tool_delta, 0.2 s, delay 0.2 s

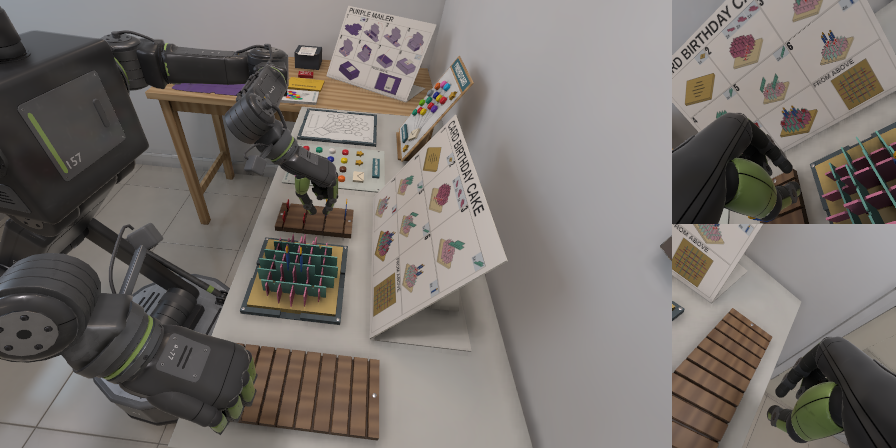R -112 429 141, 0 100 0, 99 0 -11, 2, tips 15 34 125, 16 59 125, 6 44 74, -10 41 66, -21 39 59. L -13 455 502, 7 100 0, -100 7 -1, 3, tips 15 -34 124, 16 -60 126, 6 -43 74, -10 -40 66, -21 -39 60. Base. Camera 591, 3 70 71, 100 -5 0

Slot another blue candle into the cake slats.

R500500500500500500501t500500500i500501500m500500500r500500499l500500499 L423457524500500501499t500500500i500500500m500500500r500500500l500500500 B500500500
